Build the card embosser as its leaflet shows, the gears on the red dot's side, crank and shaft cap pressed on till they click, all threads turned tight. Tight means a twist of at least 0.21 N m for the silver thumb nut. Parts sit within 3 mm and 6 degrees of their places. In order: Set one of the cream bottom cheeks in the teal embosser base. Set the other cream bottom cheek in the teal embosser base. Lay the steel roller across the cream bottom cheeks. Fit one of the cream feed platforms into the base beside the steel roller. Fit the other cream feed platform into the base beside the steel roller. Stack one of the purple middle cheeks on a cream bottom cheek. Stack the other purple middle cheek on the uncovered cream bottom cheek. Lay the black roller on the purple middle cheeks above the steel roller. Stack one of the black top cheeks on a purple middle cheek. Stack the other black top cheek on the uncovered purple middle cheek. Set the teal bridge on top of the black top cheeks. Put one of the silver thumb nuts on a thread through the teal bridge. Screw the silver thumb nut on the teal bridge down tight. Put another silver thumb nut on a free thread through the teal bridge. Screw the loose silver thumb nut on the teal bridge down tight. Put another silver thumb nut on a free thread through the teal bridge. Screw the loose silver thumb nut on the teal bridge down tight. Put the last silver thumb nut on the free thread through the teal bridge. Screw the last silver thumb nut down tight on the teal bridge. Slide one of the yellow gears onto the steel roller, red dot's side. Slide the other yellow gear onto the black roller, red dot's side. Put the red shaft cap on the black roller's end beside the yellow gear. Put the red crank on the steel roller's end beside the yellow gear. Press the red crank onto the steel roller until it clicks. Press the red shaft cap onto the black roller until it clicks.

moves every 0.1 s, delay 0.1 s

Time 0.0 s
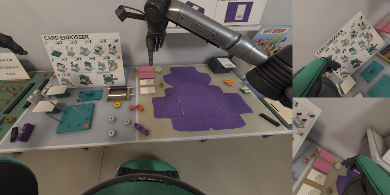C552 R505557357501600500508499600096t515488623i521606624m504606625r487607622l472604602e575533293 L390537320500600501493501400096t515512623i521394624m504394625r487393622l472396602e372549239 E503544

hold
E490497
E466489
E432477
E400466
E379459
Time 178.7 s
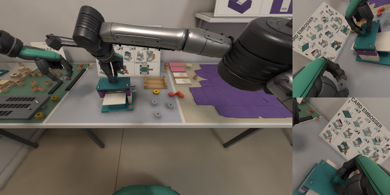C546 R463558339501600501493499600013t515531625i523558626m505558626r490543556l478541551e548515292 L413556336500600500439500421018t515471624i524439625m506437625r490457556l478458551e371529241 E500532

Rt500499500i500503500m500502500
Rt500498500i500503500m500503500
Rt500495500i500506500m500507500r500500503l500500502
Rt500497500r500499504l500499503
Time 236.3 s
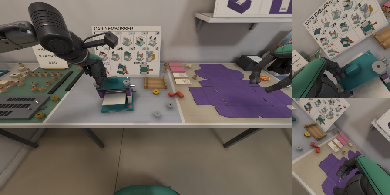C546 R583541305500600500482500598024t515527625i523566626m506567626r490541566l479539559e625527214 L453556332499600499515500401026t515474624i524432625m506434625r490460566l479461560e383517264 E500532

L488499497m500498501
L487499495
L484500498t496500500
L483500500t495498500
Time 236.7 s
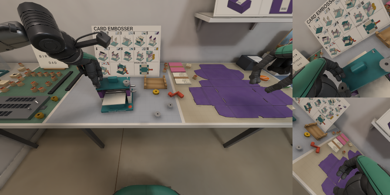C546 R583541305500600500482500598024t515527625i523566626m506567626r490541566l479539559e625527214 L448556331500600500515500401030t519477625i524432625m506432625r490460566l479461560e381518261 E500532

L485500496t494496499
L488500490t495493499
L494500490t499497499
L498499495t502499500
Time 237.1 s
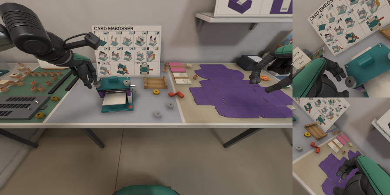C546 R583541305500600500482500598024t515527625i523566626m506567626r490541566l479539559e626527214 L443556329500600500515500401027t513474624i524432625m506432625r490460566l479461560e378520256 E500532

Lt502501500
hold
L500500499t501501500
L502500494
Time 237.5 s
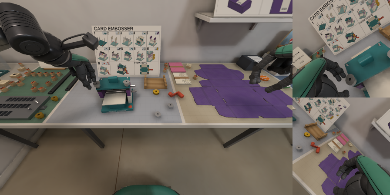C546 R583541305500600500482500598024t515527625i523566626m506567626r490541566l479539559e625527214 L443556328500600500515500401028t514475624i524432625m506432625r490460566l479461560e377520255 E500532

L504500490
L508500495e501495502
L512500502i500501500
L516499504
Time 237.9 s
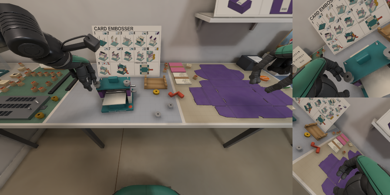C546 R583541305500600500482500598024t515527625i523566626m506567626r490541566l479539559e626527214 L444556326500600500516500401029t515475624i523429626m506432625r490460566l479461560e377519254 E500532

L517500502i501505499
L517500501
L516500500i500507499
L516500498
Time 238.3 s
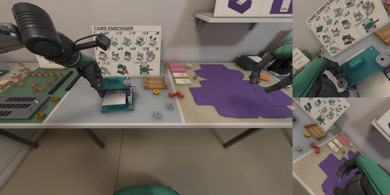C546 R583541305500600500482500598024t515527625i523566626m506567626r490541566l479539559e626527214 L451556328499600500516500401030t515475624i524432625m506428627r490460566l479461560e380517259 E500532

L514500497i499500500m500506498
L506500507i500498500m500507497
L496499518m500508497
L490499515m500503499
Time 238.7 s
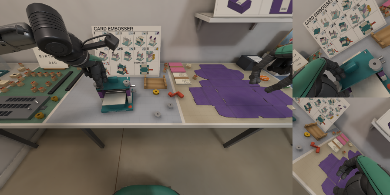C546 R583541305500600500482500598024t515527625i523566626m506567626r490541566l479539559e625527214 L454556330499600500515500401027t515475624i524433625m506432625r490460566l479461560e383517263 E500532

L489500505m500499501
L488500497
L486499495m500498501
L484500498t496499500
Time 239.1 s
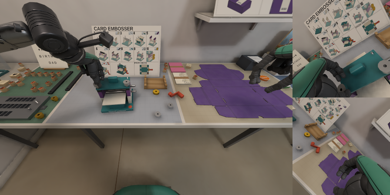C546 R583541305500600500482500598024t515527625i523566626m506567626r490541566l479539559e625527214 L450556332500600500515500401029t519476624i524432625m506433625r490460566l479461560e382518262 E500532

L484500500t495498500
L485500495t494495499
L488500489t496493499
L495500485
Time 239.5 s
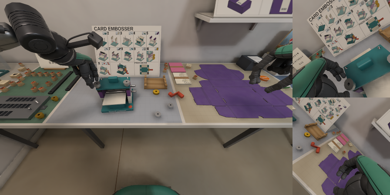C546 R583541305500600500482500598024t515527625i523566626m506567626r490541566l479539559e626527214 L444556330500600500515500401029t514476624i524432625m506432625r490460566l479461560e379519257 E500532

L502500486t501500500e496497493
L508500494t502501500
L512500502i500501500
L516500504i500503500
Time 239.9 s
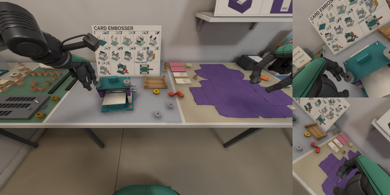C546 R583540305500600500482500598024t515527625i523566626m506567626r490541566l479539559e626527214 L445556326500600500516500401029t514474624i523429625m506432625r490460566l479461560e377519254 E500532

L517499502i500505500
L517499501
L516499500i500507499
L516500498
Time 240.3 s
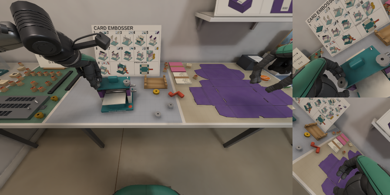C546 R583540305500600500482500598024t515527625i523566626m506567626r490541566l479539559e626527214 L450556328499600500516500401030t515474624i524431626m506427626r490460566l479461560e380517259 E500532

L514500498i500500499m500506498
L506500507i500498500m500508498
L496499518m500508497
L490500515m500504499
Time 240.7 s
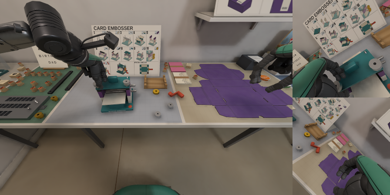C546 R583540305500600500482500598024t515527625i523566626m506567626r490541566l479539559e625527214 L454556330499600500515500401027t515474624i524433625m506432625r490460566l479461560e383516263 E500532

L489500505m500499500
L488499497m500498501
L487499495m500498501
L485500498t496500500
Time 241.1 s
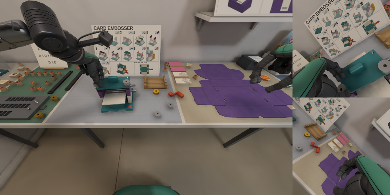C546 R583540305500600500482500598024t515527625i523566626m506567626r490541566l479539559e625527214 L450556332500600500515500401028t519476624i524432625m506433625r490460566l479461560e382517262 E500532

L484500500t495498500
L484500496
L487499489t495493499
L495499485t499497499
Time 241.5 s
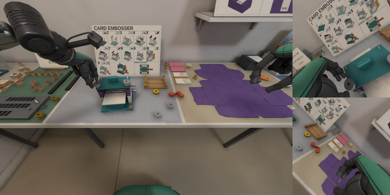C546 R583540305500600500482500598024t515527625i523566626m506567626r490541566l479539559e626527214 L444556330500600500515500401029t514476625i524432625m506432625r490460566l479461560e379519257 E500532

L503499486t501499500e496498493
L509500494t502501500e501496502
L512500502e505495509
L516500504
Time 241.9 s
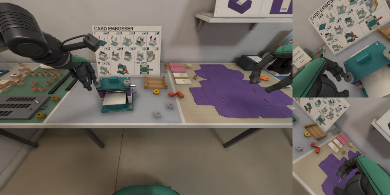C546 R583540305500600500482500598024t515527625i523566626m506567626r490541566l479539559e626527214 L445556327500600500516500401029t514474624i523429626m506432625r490460566l479461560e377519254 E500532

L518500502i501504499
L518500501i501506499
L516500500i500506499
L516500498i500505500
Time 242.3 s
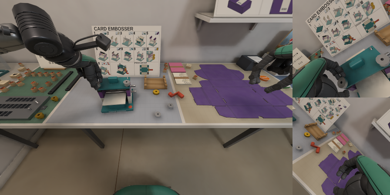C546 R583541305500600500482500598024t515527625i523566626m506567626r490541566l479539559e625527214 L450556328499600500516500401030t515475624i524432625m506427626r490460566l479461560e380518259 E500532

L514500497i499500500m501507498
L506499507m500508498
L496500518i500498500m500508498
L490500516
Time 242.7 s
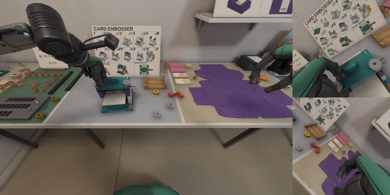C546 R583541305500600500482500598024t515527625i523566626m506567626r490541566l479539559e625527214 L454556330499600500515500401027t515475624i523433625m507433625r490460566l479461560e383517263 E500532

L489500505m500499500
L488499497i500499500
L487499495m500497501
L484500498t496499500
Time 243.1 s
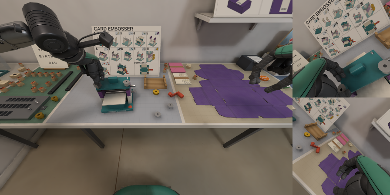C546 R583541305500600500482500598024t515527625i523566626m506567626r490541566l479539559e625527214 L450556332500600500515500401029t518477625i524432625m506433625r490460566l479461560e382518262 E500532

L484501500
L485501495t495495499
L490500490t497493499e492499486
L505500492t499496499
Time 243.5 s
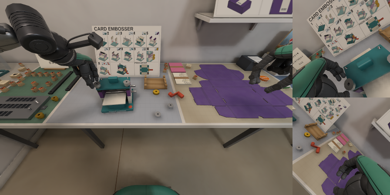C546 R583541305500600500482500598024t515527625i523566626m506567626r490541566l479539559e625527214 L445557331500600500515500401030t514477625i524432625m506432626r490460566l479461560e379520257 E500532

L518499499t501500500
L517500502
hold
L501500500
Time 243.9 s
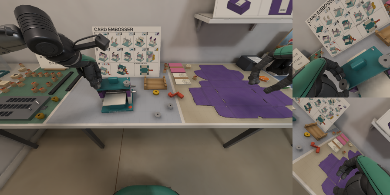C546 R583541305500600500482500598024t515527625i523566626m506567626r490541566l479539559e625527214 L449557330499600500515500401028t514474624i524431625m506432626r490460566l479461560e380518259 E500532

hold
Lt501498500i500502500m500503500
L500501500t501496500i500504500m500506500
Li500504500
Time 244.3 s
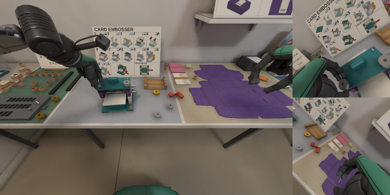C545 R583541305500600500482500598024t515527625i523566626m506567626r490541566l479539559e625527214 L449557330500600500515500401026t515473624i524432625m506433626r490460566l479461560e380518260 E500532

Lt500501500i500504500m500501499
Li500504500m500500499
L500501500i500504500
Lt500493499i499502499m500505499
L500500499t501481495i498507497m499510497r500500497l500499498
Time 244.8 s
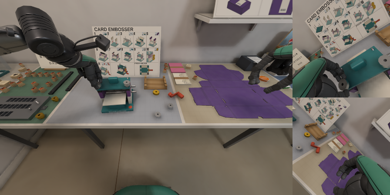C546 R583541305500600500482500598024t515527625i523566626m506567626r490541566l479539559e625527214 L449557330500600500515500401024t515474624i524437626m507434625r490460566l479461560e380518260 E500532

L500500499500502500500t502476492i498510496m499512495l501500497
L500500499500512500500t502478493r500500497l501499497
L499499500500523500500i499511497m500512495r500500497l501499498
L499499500500530499500t501479493r500500497l501500498
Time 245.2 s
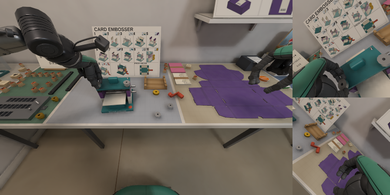C546 R583541305500600500482500598024t515527625i523566626m506567626r490541566l479539559e625527214 L449558330499600500509500400019t516470624i523437625m506436625r490460563l479461557e379519259 E500532

L500499500500531499500t500475491i498513496m500513495r500500497l500500498
L500499500501531499500t500472489i498514495m499514494r500500497l500500498
L500499500501531499500t500471489l500500498
L500499500500531500500t500470488i498514495m499514494r500499497l500499498
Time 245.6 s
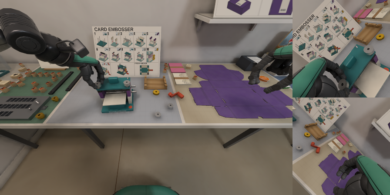C545 R583541305500600500482500598024t515527625i523566626m506567626r490541566l479539559e626527214 L449557330500600500467500406019t517471624i523438625m506437625r490460560l479460554e376522253 E500532

L500499500500531500500t499470488l500499498e499500499
L500500500500531499500t498470488
L500499500500531499500t496470488m501514494r499499499l500499499
L500499500500532500500
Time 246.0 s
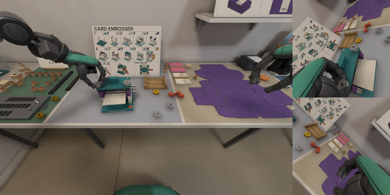C546 R583541305500600500482500598024t515527625i523566626m506567626r490541566l479539559e626527214 L449557329500600500430500429017t519470624i524438625m504438625r490459557l479459552e375522252 E500532

L501499500501532500500
L502500500500532500500t494470487r500499499
L502499499500531500500
L502499498500532500500e512498520
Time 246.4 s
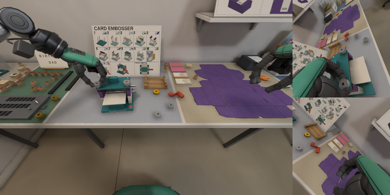C546 R583540305500600500482500598024t515527625i523566626m506567626r490541566l479539559e626527214 L449557330500600501406500465017t519470624i524437625m505439625r490458556l478458551e378524256 E500532

L502499498500531500500
L502499498499524500500t494471488i497516494m501512494
L503499498499516500500
L503499497499512501500t493471487
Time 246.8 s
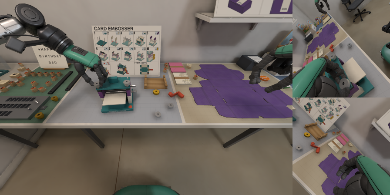C546 R583541305500600500482500598024t515527625i523566626m506567626r490541566l479539559e626527214 L448557330501600501400501503017t519470624i524436625m505439625r490457556l478458551e382524263 E500532

L502499497500512501500
L502499497500512501500t492470487
L502499497499512500500
L501499499500498500500t491471487i498517494
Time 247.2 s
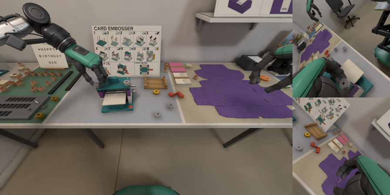C546 R583541305500600500482500598024t515527625i523566626m506567626r490541566l479539559e626527213 L448557330501600501401500517017t519470624i523436625m505440625r490457556l478458551e385524267 E500532

hold
hold
L501499499
Lt492471487i497516494
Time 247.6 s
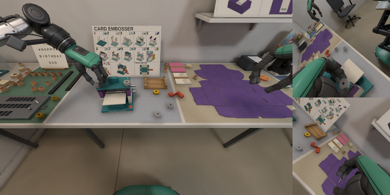C546 R583541305500600500482500598024t515527625i523566626m506567626r490541566l479539559e626527214 L448557330501600502401501516018t517470624i524436625m505439625r490457556l478458551e384525267 E500532

L501499499500502501500
L501499499500508501500
L501499499500514501500
L501499499500518500500
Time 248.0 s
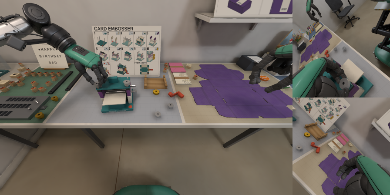C546 R583541305500600500482500598024t515527625i523566626m506567626r490541566l479539559e626527214 L448557330501600502402500520018t516470624i524436625m505439625r490457556l478458551e385525267 E500532

L501499499500517500500
Lt505475491i497520493m500511495
L497499498500504501500t513487497i498516495m500510496
Li498514495
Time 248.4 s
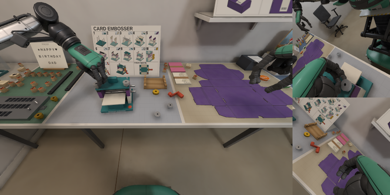C546 R583541305500600500482500598024t515527625i523566626m506567626r490541566l479539559e625527214 L449557330501600502408501539000t504451616i523440624m506443623r490457556l478458551e388525271 E500532

Lt512490497i497514495m499512495
L499500500500500500500t511489495i497516494m498514493
Lt511489495i497517494
Lt511487494m500514493
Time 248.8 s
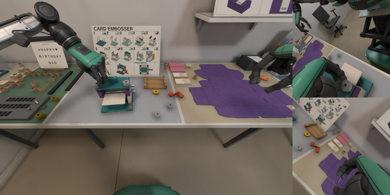C546 R583541305500600500482500598024t515527625i523566626m506567626r490541566l479539559e625527214 L450557330502600502408501540000t507449617i524442625m505444624r490457556l478458551e389525272 E500532

L496501500i496515494
Li496515494
Lt509495498i497510496m499509495r500500501l501501501
Lt507513505i500498499m499498498r500501504l501502503
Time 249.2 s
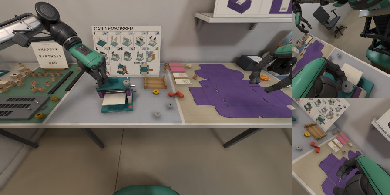C546 R583541305500600500482500598024t515527625i523566626m506567626r490541566l479539559e625527214 L450557330502600502409501540000t508448617i523443625m508443625r490457556l478458551e389525272 E500532

Lt507527506i500488500m500487500r500502508l501503506
Lt507531507i501487500m500487501r500501505l500502506
Lt508535507i500488501m499490501
Lt512533506i500496500r500500502l500500503
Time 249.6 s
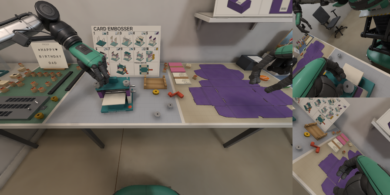C546 R583541305500600500482500598024t515527625i523566626m506567626r490541566l479539559e625527214 L451556330502600503409501541013t507459619i524432625m507431626r490459563l479461557e389525272 E500532

Lt514533505
Lt516534505i500501500m500500499r500500502
Lt516534504r500500502
Lt517531504
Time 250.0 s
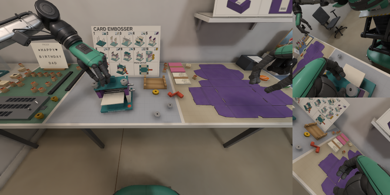C546 R583541305500600500482500598024t515527625i523566626m506567626r490541566l479539559e625527214 L451555330502600503409501541031t512475622i524430625m506429625r490459565l479461560e389525272 E500532

Lt504504501
Lt493485500
Lt490481500
Lt493486499
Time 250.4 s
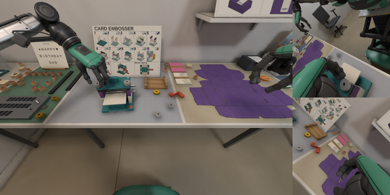C546 R583541305500600500482500598024t515527625i523566626m506567626r490541566l479539559e625527214 L449557330502600502408501540042t520487625i524430625m506429625r490459566l479461560e389525272 E500532

hold
hold
L495501499498500501500
L491501498497499503500
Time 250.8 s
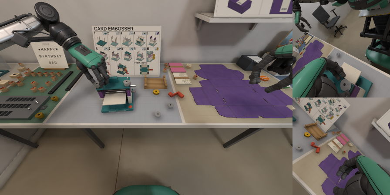C546 R583541305500600500482500598024t515527625i523566626m506567626r490541566l479539559e626527214 L449557330502600502408501540033t515477624i524430625m506429625r490459566l479461560e389525272 E500532

L493501498
hold
hold
hold
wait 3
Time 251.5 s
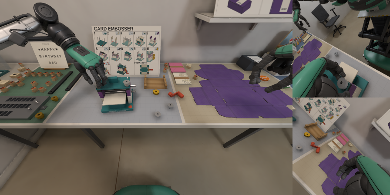C546 R583541305500600500482500598024t515527625i523566626m506567626r490541566l479539559e625527214 L447557330499600499408499539033t515477624i524430625m506429625r490459566l479461560e389525271 E500532

L501500500
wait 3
L502500500500501499500
L503501500501498499500
L503501500501482499500
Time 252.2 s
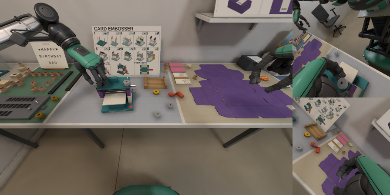C546 R583541305500600500482500598024t515527625i523566626m506567626r490541566l479539559e625527214 L447557330499600499408499539033t515477624i524430625m506429625r490459566l479461560e389525272 E500532

L501500500500465500500
L499499499500456500500e476498468
L499499499500453500500
L500500499500453500500
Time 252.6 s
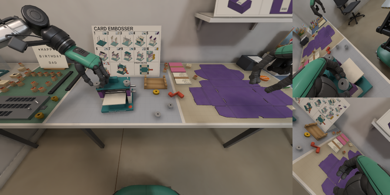C546 R583541305500600500482500598024t515527625i523566626m506567626r490541566l479539559e625527214 L448558330500600499400500509033t515477624i524430625m506429625r490459566l479461560e382525264 E500532

L500500500501456500500
L500500502501472500500
L501499501500489500500
hold
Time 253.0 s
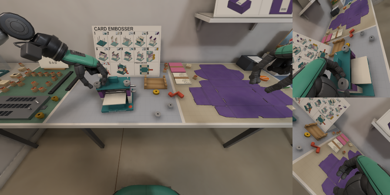C546 R583541305500600500482500598024t515527625i523566626m506567626r490541566l479539559e625527214 L448558330500600500416500446033t515477624i524430625m506430625r490459566l479461560e376525254 E500532

hold
Lt500499500i500503500m500502500
Lt500497500i500505500m500504500
Li500505500
Lt500496500i500505500m500504500
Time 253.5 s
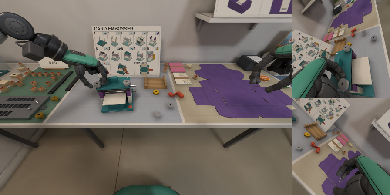C546 R583541305500600500482500598024t515527625i523566626m506567626r490541566l479539559e625527214 L448558330500600500417500445030t515476624i524432625m506431625r490459566l479461560e376525254 E500532

Lt500496500i500505500m500504500
Li500505500m500504500
Lt500501500i500500499m500504500
Lt500494499i499504499m500502500
Lt501481495i498510497m500507497r500500498l500499498
Lt503471490i498515495m499511494r500500497l501500497
Lt502478493i498512496m499509496l501499497
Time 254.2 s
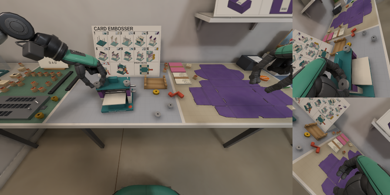C546 R583541305500600500482500598024t515527625i523566626m506567626r490541566l479539559e625527214 L448558330500600500417500445021t515472624i524437626m506436625r490459566l479461559e376525254 E500532

Lt502478493i498513496m499511496r500500497l501499497
Lr500500497
Ll500500498
L499500500r500500497l500500498
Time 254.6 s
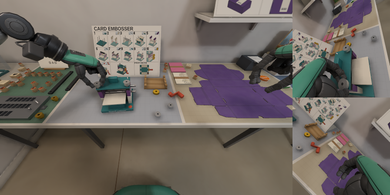C546 R583541305500600500482500598024t515527625i523566626m506567626r490541566l479539559e625527214 L448558330500600500417500445019t516471624i524438626m506437625r490459561l479460556e376525254 E500532

hold
L499500500500502500500r500499497l500499498
L499500500500512500500t502475491i497514495m500512495l500499498
L499500500500523500500t502473490i497515495m500513494r500499498e505498510
L499500500500529499500t501470488i497517494m500514494l500499498
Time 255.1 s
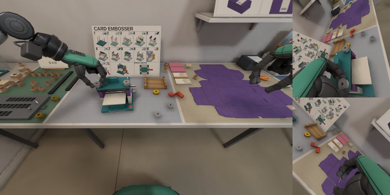C546 R583541305500600500482500598024t515527625i523566626m506567626r490541566l479539559e625527214 L448558330500600500413500450019t516471624i524438626m506437625r490459558l479459553e376525254 E500532

L500500500500531500500t499469487i497519493m500514493r499499499
L500500499500532500500m500513494r499499499
L500500499500530500500t494470487
L500500498500523500500
